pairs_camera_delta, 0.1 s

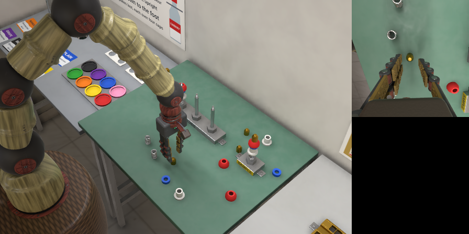R -10 119 1453, 3 68 73, 81 -45 39, 38. Base. Camera 1203, -3 -69 -73

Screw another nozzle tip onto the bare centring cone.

position x=+0 y=+7 z=+4 rotation rx=-0.7 ry=-1.3 rz=-1.3 | base forward=+0 left=+0 turn_left=+0.0
